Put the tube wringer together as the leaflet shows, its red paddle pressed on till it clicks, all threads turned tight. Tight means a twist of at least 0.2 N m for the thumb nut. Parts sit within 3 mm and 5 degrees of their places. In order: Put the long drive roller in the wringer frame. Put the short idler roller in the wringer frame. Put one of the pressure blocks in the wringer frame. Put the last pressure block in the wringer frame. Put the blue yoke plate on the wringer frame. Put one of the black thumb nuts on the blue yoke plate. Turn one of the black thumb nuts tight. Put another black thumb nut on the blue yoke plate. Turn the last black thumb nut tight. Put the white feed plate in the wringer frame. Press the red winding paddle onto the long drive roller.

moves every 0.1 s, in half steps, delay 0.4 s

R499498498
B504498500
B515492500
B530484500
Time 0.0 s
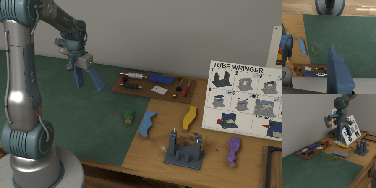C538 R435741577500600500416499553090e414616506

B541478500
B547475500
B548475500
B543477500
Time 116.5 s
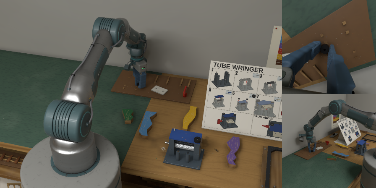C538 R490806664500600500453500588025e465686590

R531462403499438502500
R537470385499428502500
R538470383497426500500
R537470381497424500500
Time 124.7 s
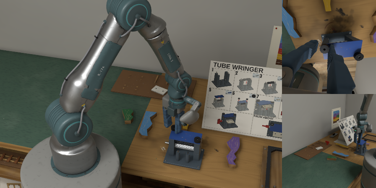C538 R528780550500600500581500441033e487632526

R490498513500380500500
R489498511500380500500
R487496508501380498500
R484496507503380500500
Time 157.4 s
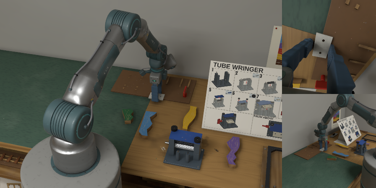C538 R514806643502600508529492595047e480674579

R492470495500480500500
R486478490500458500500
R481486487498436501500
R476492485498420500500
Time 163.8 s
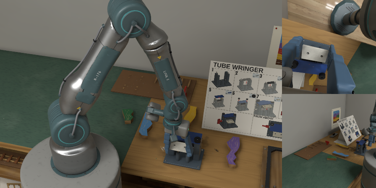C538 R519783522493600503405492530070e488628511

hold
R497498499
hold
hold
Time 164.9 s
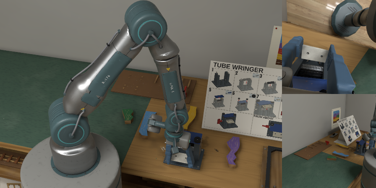C538 R520793520493600503405493530070e499637513

R509496539497500499500
R512496541
R507502529
R504508516500500500500
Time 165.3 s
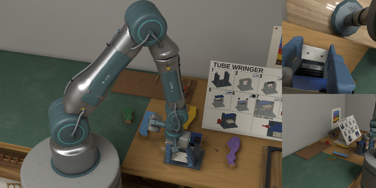C538 R520793522493600503405493531070e499637513

R500510504
R498510501
R498506501
hold
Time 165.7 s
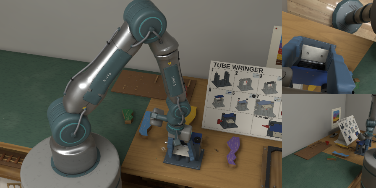C538 R522793530494600501405494530070e499638519

R497498499
hold
R497498499500500500510
R497498499500500500507
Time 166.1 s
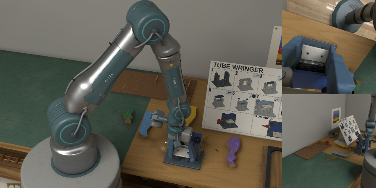C538 R523796530493600501405493531070e501640520

hold
hold
hold
R496496501
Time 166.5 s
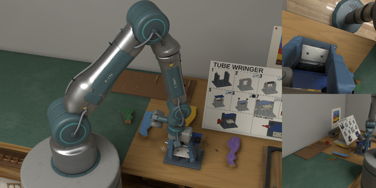C538 R523796530493600501405493531072e501640520

R496494500
R492486490
R490472480
R488446475
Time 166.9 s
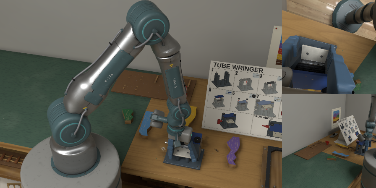C538 R523796530493600501405493531078e501640520

R490426474
R490422480
R494432490
R498450494
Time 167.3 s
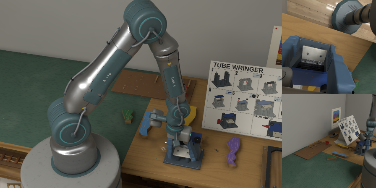C538 R522792528494600501405493531077e499638518

R499468496
R497484499
hold
hold
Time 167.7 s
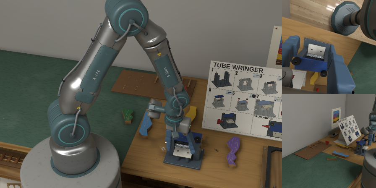C538 R520778524494600502405494531078e486627512

hold
R502494516502500499460
R506492538507500497460
R513490572513500495460
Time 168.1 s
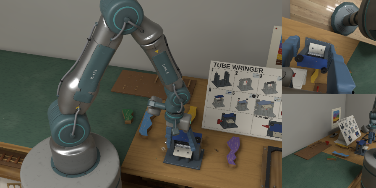C538 R520774524493600501405493531078e483625511

R517488599519500493466
R521486621522500491500
R523484631526500490500
R526486634528500489500
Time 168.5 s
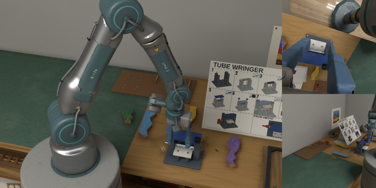C538 R522774530495600505405493530041e482625512

R525488634528500489500
R526490636528502489500
R526490636530502489500
R527492635530500488500
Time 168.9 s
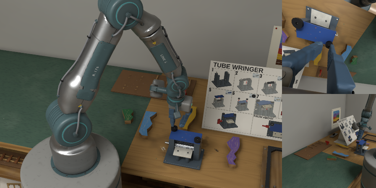C538 R527771555501598519405495530020e482626519

R527496635530500488500
R527504635528500489500
R527512634528502489500
R527524629528502489500
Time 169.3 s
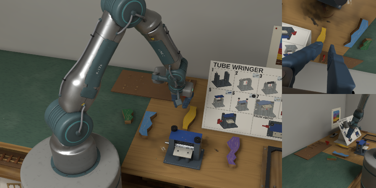C538 R533771582508593536405497530020e483630528

R526534623528502489500
R526540615526500489500
R523540603524500490500
R519536586520502491500
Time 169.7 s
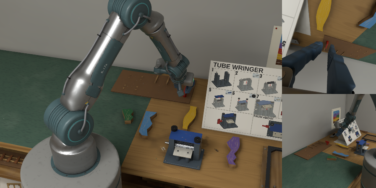C538 R539773610515584552405498530020e487638540

R515530566516502492500
R508520546511500496500
R505512529507500497500
R503502512
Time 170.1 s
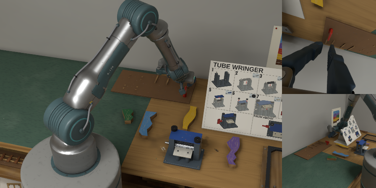C538 R544783633519574564405499530020e493653553

R501500502
hold
hold
R496512495
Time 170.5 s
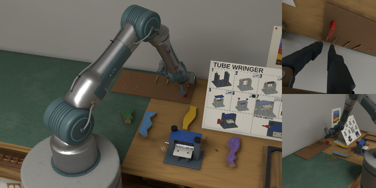C538 R546787642521570568405500530020e495661560

R495528491498502501500
R496542491496502501500
R497544492
R500536494
R501524496499500498500
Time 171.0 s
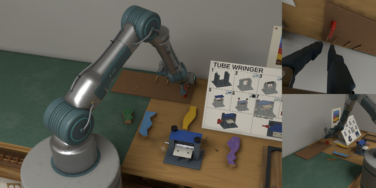C538 R546788642522569569405500530020e496663560

R501510497
hold
hold
R499498499500500500480
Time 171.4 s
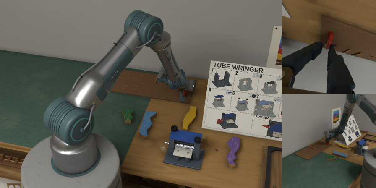C538 R545797640521571567405500531020e498669562

hold
hold
hold
hold
hold
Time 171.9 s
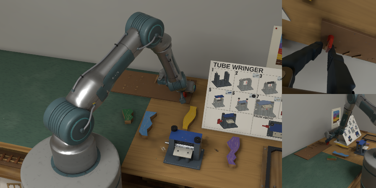C538 R546799640522571567405500531020e499670563

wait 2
R496480498
R496460498
R494442492496498501500
R489436486493492503500
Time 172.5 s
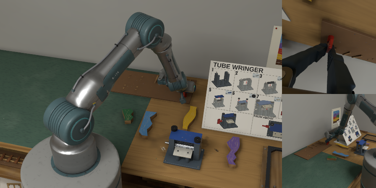C538 R546799640522571567405500531007e499670563

R479454472485484505500
R474482453478478504500
R467502448474474505500
R466510444472472506500
